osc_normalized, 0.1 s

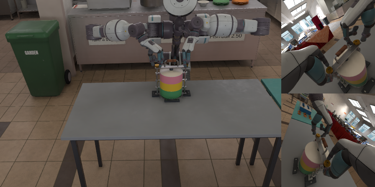R 654 -178 232, 7 7 -100, 60 80 10, 18, tips 22 31 154, 23 85 155, 9 54 91. L 650 12 232, 8 -4 -100, -95 29 -8, 19, tips 22 -32 153, 23 -85 155, 9 -56 88. Camera 2251 -185 1001, -85 -6 -53, -4 100 -4

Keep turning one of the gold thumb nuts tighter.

[0.001, -0.002, -0.001, 0.003, -0.004, 0.225, 0.69, 0.000, 0.000, 0.000, 0.000, 0.000, 0.000, 0.000, 0.000, 0.000, -0.002, -0.005, 0.000, -0.006, 0.008, 0.206, 0.69, 0.000, 0.000, 0.000, 0.000, 0.000, 0.000, -0.003, 0.001, 0.007]
